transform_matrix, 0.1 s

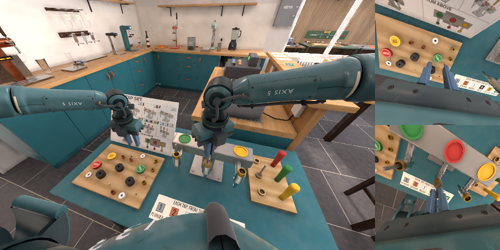R 382 -4 257, 0 -1 -100, 56 -83 1, 7. L 431 319 180, -1 -1 -100, -3 -100 1, 28. Base. Head 11 40. Camera 112 16 592, 75 15 -64, 19 -98 0
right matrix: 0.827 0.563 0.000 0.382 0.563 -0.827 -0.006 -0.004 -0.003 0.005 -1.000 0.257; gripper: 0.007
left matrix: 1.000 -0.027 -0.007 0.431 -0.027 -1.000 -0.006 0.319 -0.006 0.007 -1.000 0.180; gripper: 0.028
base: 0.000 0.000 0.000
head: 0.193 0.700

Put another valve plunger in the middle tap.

right matrix: 0.826 0.563 0.000 0.383 0.563 -0.826 -0.005 -0.004 -0.003 0.005 -1.000 0.241; gripper: 0.000
left matrix: 1.000 -0.027 -0.007 0.431 -0.027 -1.000 -0.006 0.319 -0.007 0.007 -1.000 0.180
